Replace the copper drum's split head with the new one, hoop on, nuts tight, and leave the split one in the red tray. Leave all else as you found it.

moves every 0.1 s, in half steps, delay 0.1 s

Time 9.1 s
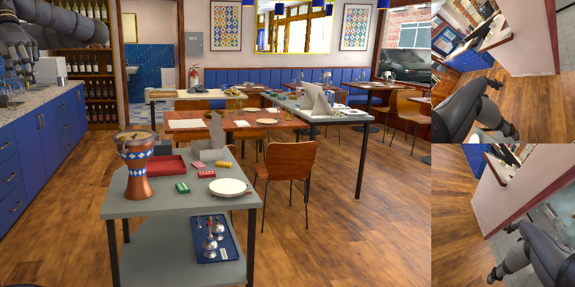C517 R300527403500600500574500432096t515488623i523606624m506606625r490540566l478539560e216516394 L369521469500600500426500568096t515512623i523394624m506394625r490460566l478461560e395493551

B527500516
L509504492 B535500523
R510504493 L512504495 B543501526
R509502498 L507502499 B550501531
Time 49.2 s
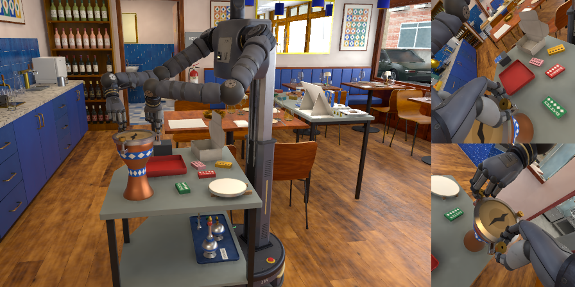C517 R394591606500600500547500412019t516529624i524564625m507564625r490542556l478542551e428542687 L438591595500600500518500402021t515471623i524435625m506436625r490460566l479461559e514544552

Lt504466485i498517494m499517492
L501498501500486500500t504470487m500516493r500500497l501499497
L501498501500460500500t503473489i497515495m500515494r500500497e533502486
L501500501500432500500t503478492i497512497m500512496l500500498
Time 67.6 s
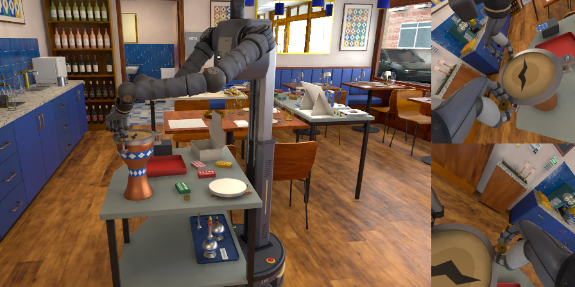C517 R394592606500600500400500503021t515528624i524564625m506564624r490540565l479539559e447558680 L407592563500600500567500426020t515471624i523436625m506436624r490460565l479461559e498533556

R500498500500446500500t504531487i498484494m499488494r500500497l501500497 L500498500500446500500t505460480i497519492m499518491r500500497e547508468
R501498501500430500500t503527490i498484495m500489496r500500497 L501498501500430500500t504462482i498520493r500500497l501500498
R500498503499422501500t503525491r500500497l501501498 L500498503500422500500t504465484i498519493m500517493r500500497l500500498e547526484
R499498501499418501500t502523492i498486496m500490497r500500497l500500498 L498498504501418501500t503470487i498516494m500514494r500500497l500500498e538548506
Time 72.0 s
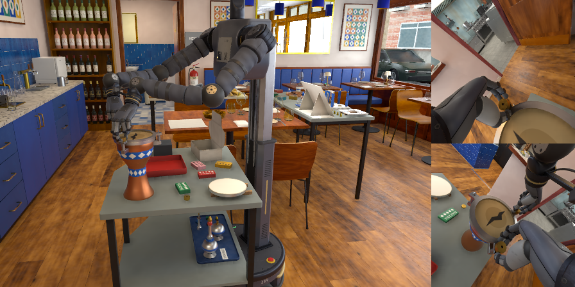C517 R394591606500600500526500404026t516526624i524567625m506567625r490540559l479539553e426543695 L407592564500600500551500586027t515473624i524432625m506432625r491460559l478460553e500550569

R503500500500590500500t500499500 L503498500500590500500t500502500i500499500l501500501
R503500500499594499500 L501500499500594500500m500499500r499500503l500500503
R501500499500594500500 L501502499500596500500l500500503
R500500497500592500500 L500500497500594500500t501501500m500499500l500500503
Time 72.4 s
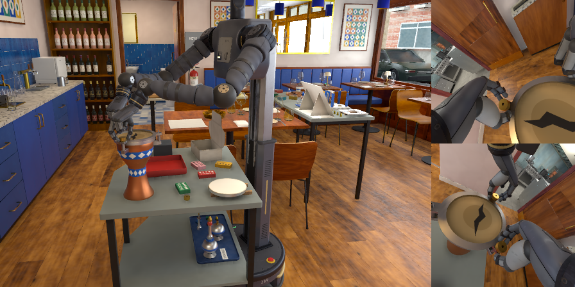C517 R394591606500600500460500408028t516525624i524568625m506568625r490540559l479539553e431551703 L407591564500600499594500535029t514475624i524431625m506431625r490460561l478460556e510548558

R500498497500592500500 L500500497501592499500r500500502
R500500500500590500500t499499500i499501500m500501500r500500502l500500503 L500500497503590500500r500500502l500500502e493458471
R500500500500588500500r500501505 L500500497501586501500i500499500r500500502
R500500500501586501500m501501500r500500505l501499503 L499498496500584500500r500500502l500500502
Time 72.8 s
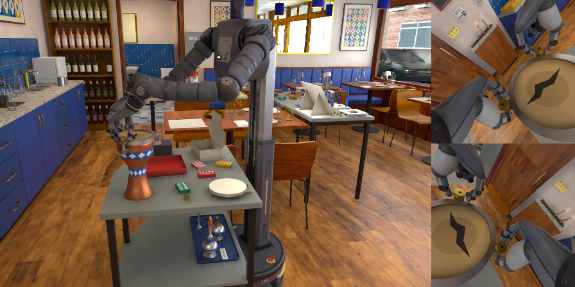C517 R394591606500600499416500445029t516525624i524569625m506569625r490540560l478539555e436556698 L408592564501600500597499478030t515476624i524431625m506430625r490460563l478460558e510542553

R501502499503580500500t499504500i500496500m501496500r500501505l500500504 L497498500500580500500t500496500i500505500m500505500r500500502
R500502500501574499500 L499498501501574501500i500505500
R500500500501540499500m500496500l500501502 L499500501501540501500i499505500
R500500500503484500500t501506499i500497499m500498499 L499498501500484500500t500498500i499501500m500502499
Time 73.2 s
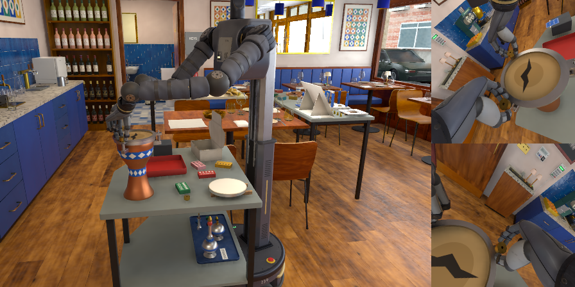C517 R394591606500600499400500498023t515527624i524566626m507566625r491541566l478539559e444557683 L407591563500600500571500430024t515473624i524435625m506435625r490460565l478460560e500536556

R501500501503442500500t502519494i499491497m499492497r500500498l501501498 L501500501499442499500t501486496i499506498m500507497r500499499l501500498
R501500504500422500500t504530488i498486495m499487494r500500497 L503500503500424500500t502479494i499510497m500509496r500500497e553536487
R500500503500416500500t502527490m499488495l501500497 L501498504501416501500t502484495i499508497m500507497l501500497e545542499
R499500501500414500500t501525491r499500497l500500498 L500498503501412501500t503484495i498509497m500508497r500500497
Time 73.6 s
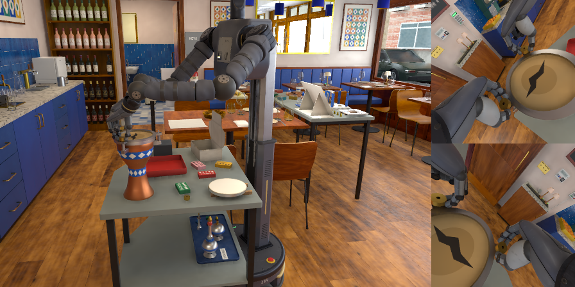C517 R394591606500600500414500450019t516530623i524564625m505564624r491541563l479540557e439557695 L408592563500600500596500473020t514471624i524435625m506436624r490460563l479460557e509542554

R497500503500412500500t501523492m500489496r499500497l500500498 L500498503499414501500t504483495i498509497r500500497l501500498
R497500503499410499500t500519493i499490497m501491497l500500498 L498498504499412501500t504481494i498511497m499509496r500500497l500500498
R497500503499408499500t500516495i499492498m501493498r500500497l501501498 L498498504500410500500r500500497l500500498
R499500501499406499500t499514496i499493498m500494498l500501498 L498498504500408500500t504482494i499510497r500500497l500500498
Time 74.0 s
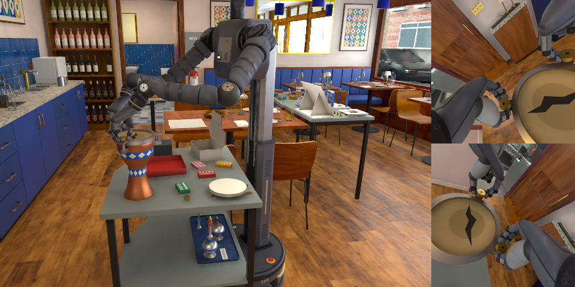C517 R394591606500600501454501411019t516530624i524563625m506564624r490540561l479540555e433553701 L408592563500600500596500529020t514471624i523435625m506437624r490460560l479460555e511547556

R499500501499406499500t499512497i499494499m500495498r500501497l500501498e465452483 L498498504499406499500t504483495m500508497l500499498
R497500500499406499500t499510498i499495499m500496499r500501497l500500498 L498498504499404499500t504484495i499509497m500507497r500499498l500499498
R497500500499412499500t500505499i499498500m500498500r500500499l500500499 L497498503499412499500t502492498i499505499m500504499r500499500l500500499
R497500500499422499500t500501500i500500499m500499500r500499502l500500501 L497498503499422499500t499500500i499500500m499500500r500500501l500501501
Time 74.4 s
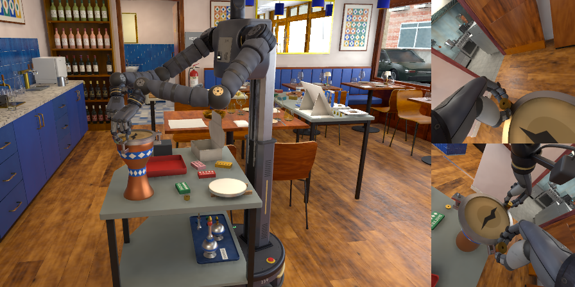C517 R394591606500600500528500404021t515529624i524564625m506565625r490541557l478541552e426542695 L408591563500600501549499587020t515471624i524435625m506437624r491460558l479460552e500551571

R499500499499444499500t500499500i500501500m500501500r500500502 L498498504499444499500t499501500i500499500m500499500
R500500500500472500500t500498500i500502500m500503500r500500501 L500500503499474499500t500502500i500497500m500497500
Rt500497500i500503500m500504500 Lt501502500
Lt501502500
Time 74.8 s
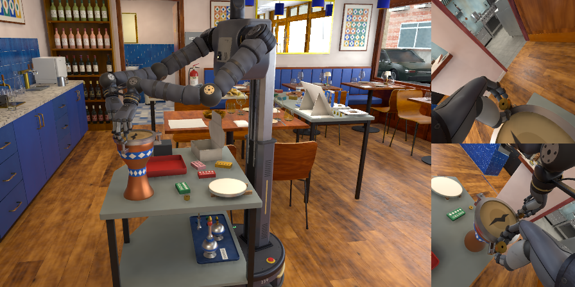C517 R394591606500600500551500414025t516527624i524567625m506567625r490541559l478541553e425538687 L407592564500600500526500597025t514473624i523433625m505434625r491460559l478461554e494550576

Ri500502500m500501500
Rt500498500i500501500r500500502l500500501 L500500500500500500500
R500500497500504500500r500499503l501499504 L500500500500504500500m500500499
R500500497500528500500i500501500m500501500r500498503 L500500500500528500500
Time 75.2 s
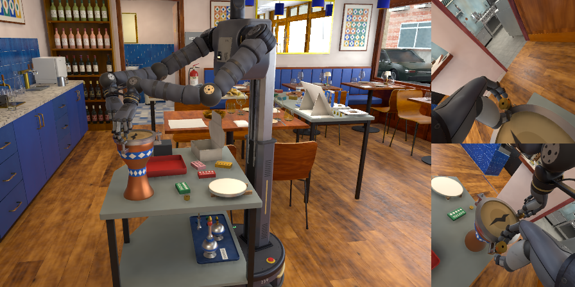C517 R394591606500600500551500414029t515524624i524569625m506569625r490540561l478540555e425538687 L407591564500600500527500596027t514474624i523432625m505433625r491460559l478461554e494550576

R501500501500554500500r500499503l501499504 L501500499500554500500e540506455
R503500503500574500500 L504498499500574500500
R504500502500588500500r500500502e516542562 L503498500500588500500r500500501l500500501
R503500500500594500500r500500502l500500501 L503500500500592500500t500501500m500499501r500500503l500500503
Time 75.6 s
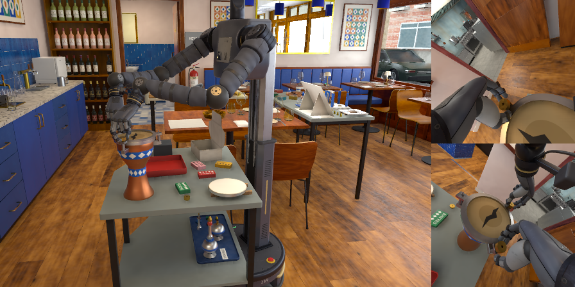C517 R394591606500600501502501400031t515524624i524569625m506570625r490539564l479539559e427545699 L407591564501600500570500571028t514475624i523431625m505433624r491460559l478461554e504551566

R501500499497594500500r500501501 L501500499501594501500i500499500
R500500497499592501500r500501501 L500500497501594501500m501498501r500499503l501500503
R501500499500592500500r500501501 L500498497500592500500r500500502
R500498497500592500500 L499498499500590500500r500500502l500500502e500458465
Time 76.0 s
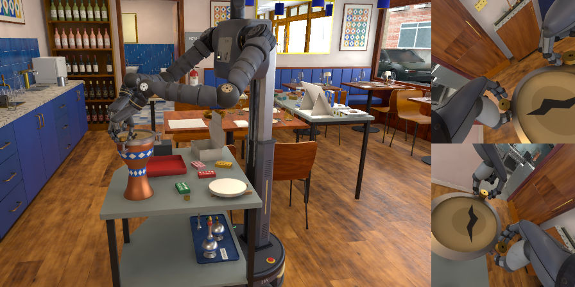C517 R394591606500600500439500421031t515524624i524569625m506570625r490540566l479539559e432552702 L408592564501600499599499510030t514475624i523431625m506431625r491460563l479461557e511546556

R500500497500590500500 L499500499503588500500r499500502l500500502
R500500500500588500500 L499500496503586500500r499500502
R500502500501586499500t500505500i500496500m500495500 L497500497501584501500t501497501i500505500m500504500r500500502
R500502500503578500500 L497498500501578501500
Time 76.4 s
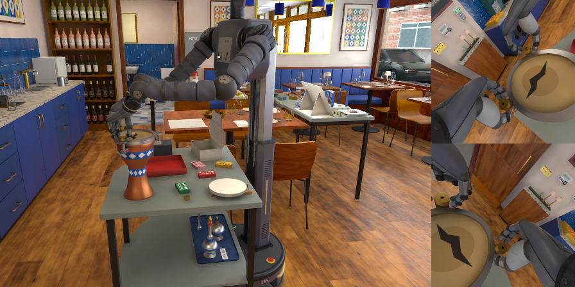C517 R394591606500600499406499467031t515524624i524569625m506570625r490540566l479539559e438556694 L408592563501600500590499456030t514475624i523431625m506431625r490460565l479461559e508541553

R500502500503558500500i500496500m500495500 L500498503500560500500t501496500m500504500r500500501
R501500501503508500500t500505499i499498500m500498499 L500498503500508500500t501495499
R501500501501458499500t501516495i499494498m500494497r500500497l500500498 L501498501500458500500t501485496i499506498m500506498r500499498l500500498
R501500501501430499500t502519494i499493498m500492497e472498561 L503500500500430500500t502479493i499509497m500508496r500500497l501500497
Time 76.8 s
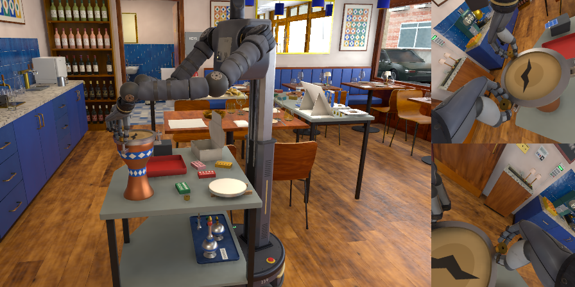C517 R394591605500600500401500484021t516529624i523564625m506565625r490540565l479539559e441557687 L407592563501600500581500441022t515472624i523435625m506436625r490460566l479461559e503539555

R500500503500420500500t501514496i499496499m500495498r500500497l501500497 L500498503499420501500t502482494m500507497r500500497
R499500501500416500500t501515495i499494498m500493497r500500497 L500498503499416501500t503482495i499511497m499509497r500500497l501499498
R499498501500414500500t501517495i499493498m500492497r500500497l501501498 L500498503501414501500r500500497l501500498e521526505
R499498501499412499500t501520493i499492497m500491496r500500497l500500498 L498498504501414501500t503484495m499508497r500500497l500500498
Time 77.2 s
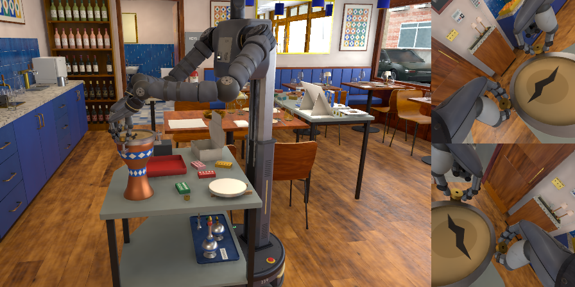C517 R394591606500600501428500431020t516530624i524564625m506565624r490540561l479540556e435554699 L408592563500600500600500497020t514470624i524435625m506436625r490460562l479460556e511543553

R499500501499410499500m500491497r500500497l500500498 L498498504500412500500t503486496i498508498m500506498r500500497l500500498
R497500500499406499500t500518494i499493498m500492497l500500498 L498498504497408500500t503489497i499506498m500504498l500500498
R497498500499406499500r500501497l500501498e465454491 L499498501497406500500t503492498i499505499m501503499r500499497l500499498
R497498500499406499500 L499498501500406500500t503493498i499504499l500499498
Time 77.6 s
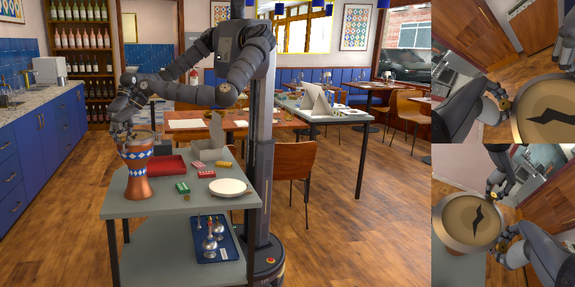C517 R394591606500600501487501401019t516530624i524564624m506565624r490540558l479540553e427546702 L408592563500600500580500560020t514471624i524435625m506436625r490460558l479460553e507549561

R496498498499408499500t500514496i499495499m500494498l500500499 L497498503500408500500t502495499i499503499m500502499
R497498497499416499500t500504499i500498499m500498499r500500501l500499500 L499498501499416499500t500498500i500501500m499501500r500500501l500501501
R500498497497434500500t500499500i500501500m500501500l500499501 L500498503499436499500t499500500i500499500m499499500l500501501
R500498497497486500500t499498500i500502500m500502500r500499501 L500500503499486499500t500501500i500498500m500498500r500501501
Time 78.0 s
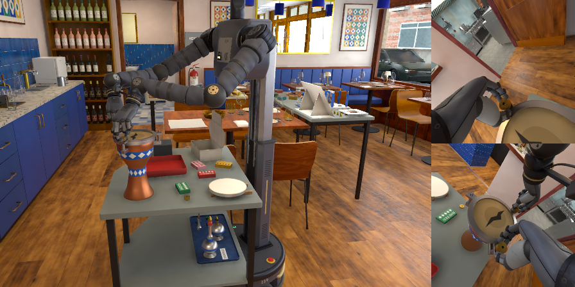C517 R394591606500600500545500410022t517529624i524565625m506566624r491541558l478540553e425539690 L408591564499600500533500594022t514472624i524434626m505435625r490459558l478460553e496550573

R501500499500538500500t499498500i500503500m500503500 L499500501499538499500t500503500i500497500m500497500e524498470
R501500501501570499500 L503498500499572499500t500503500m500497500
R503498500500584500500t500499500 L504498499500584500500i500498500
R503498500500590500500i500499500e516536547 L504500499500590500500t500502500r500500502l501500502
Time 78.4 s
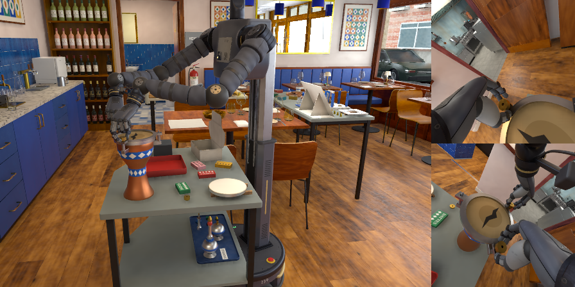C517 R394591606500600501503501400026t516527624i524568625m506568624r491540558l478540553e426544700 L407591564500600500569500572029t514475624i524431626m505431625r491460558l478460553e504550564

R504500499499590499500 L501502499500590500500t501501500m501500500r500500504l501502503
R501500499499590499500t500498500i499500500r500500502l501500502 L500500497500590500500t501501500m501500500r500501504l500501505
R499500499500590500500t499498500i500502500m500501500r500500504l501499502 L499500499501590499500r500500502
R499500499501590501500l501499503 L499500499501590499500r500500502l500499503e504460466
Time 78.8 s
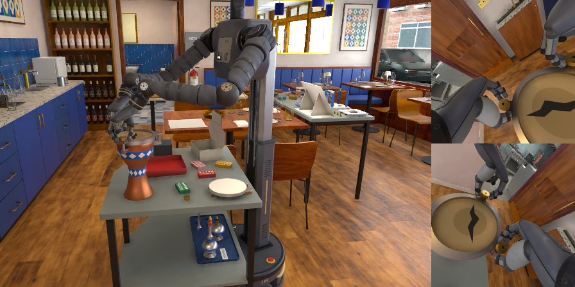C517 R394591606500600500441500419028t516525624i524567625m506569624r491540560l479539555e431551702 L408592564501600500599499514030t515476624i524431625m506431625r491461563l478461557e511545555

R500500500501590501500i500502501m500501501l500500502 L500498497501590501500r500500502
R500500500500588500500r500500502l500500502 L499498496501586501500
R501500499500584500500t499502501i500499501m500499501r499500504l500500503 L499500496500584500500t500498500i500503500m500503500r499499502l500500501
R500502500503578500500t500504500i500495500m500495500l500500503 L497498500500578500500t500496499m500502499
